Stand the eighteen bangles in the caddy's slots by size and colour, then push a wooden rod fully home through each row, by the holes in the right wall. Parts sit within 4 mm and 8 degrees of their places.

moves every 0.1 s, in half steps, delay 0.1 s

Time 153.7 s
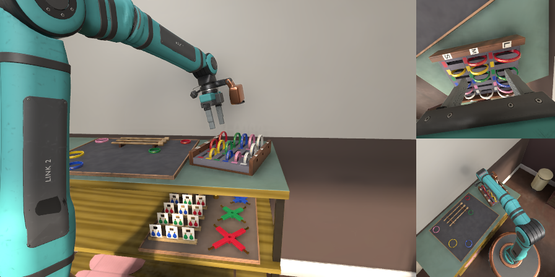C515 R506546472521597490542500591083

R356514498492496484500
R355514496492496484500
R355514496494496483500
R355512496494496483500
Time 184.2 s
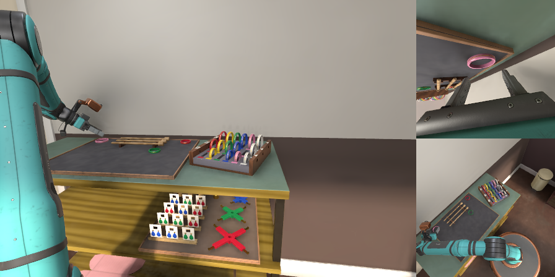C515 R366563527566562542446500584071

hold
R501496497
hold
R501506497
R500524496
R500538496
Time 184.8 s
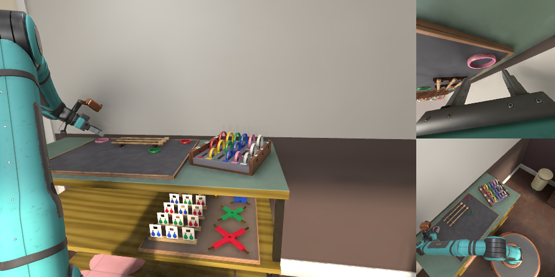C515 R366564527566562542446500584071

R500540496
R501530497
R502518499
hold
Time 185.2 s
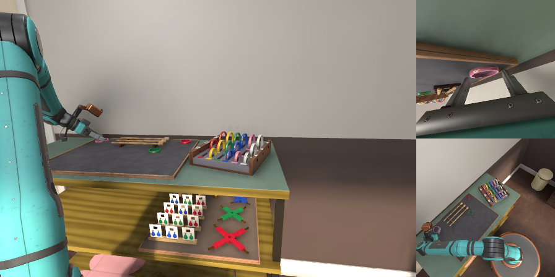C515 R366570527567562542446500584071

hold
hold
R501498497500500500488
hold
